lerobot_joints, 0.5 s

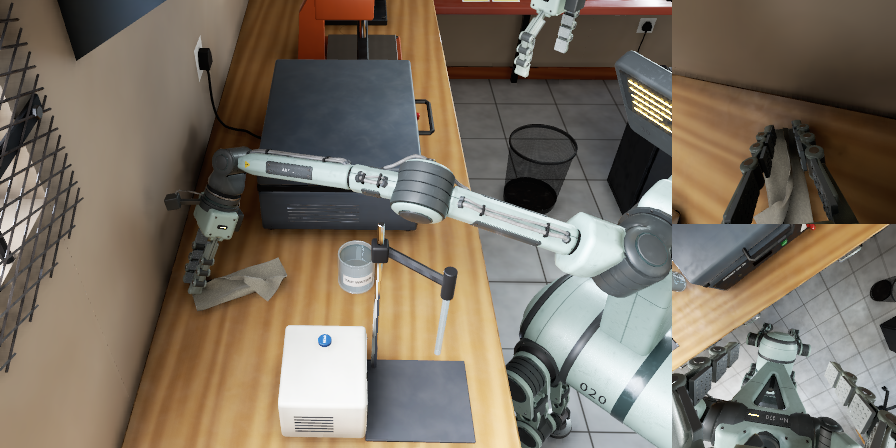R joints 154 13 -111 80 -30 100 -119, 408 11 325, 0 0 -100, 0 -100 0, 116. L joints -63 143 17 37 119 -70 57, 656 669 36, 2 49 -87, 94 -31 -16, 26. Torso joints 288. Camera -119 1032 932, 53 -50 -68, -69 -72 -1
{"right_j1.pos": 153.5, "right_j2.pos": 12.9, "right_j3.pos": -110.6, "right_j4.pos": 80.0, "right_j5.pos": -29.7, "right_j6.pos": 100.3, "right_j7.pos": -119.0, "right_grip.pos": 100, "left_j1.pos": -63.4, "left_j2.pos": 142.8, "left_j3.pos": 17.2, "left_j4.pos": 37.1, "left_j5.pos": 119.0, "left_j6.pos": -70.1, "left_j7.pos": 57.1, "left_grip.pos": 22, "t1.pos": 287.6}

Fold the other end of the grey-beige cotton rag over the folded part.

{"right_j1.pos": 153.5, "right_j2.pos": 12.9, "right_j3.pos": -110.6, "right_j4.pos": 80.0, "right_j5.pos": -29.7, "right_j6.pos": 100.3, "right_j7.pos": -119.0, "right_grip.pos": 100, "left_j1.pos": -60.0, "left_j2.pos": 141.7, "left_j3.pos": 19.0, "left_j4.pos": 36.8, "left_j5.pos": 120.0, "left_j6.pos": -74.7, "left_j7.pos": 49.4, "left_grip.pos": 22, "t1.pos": 287.6}
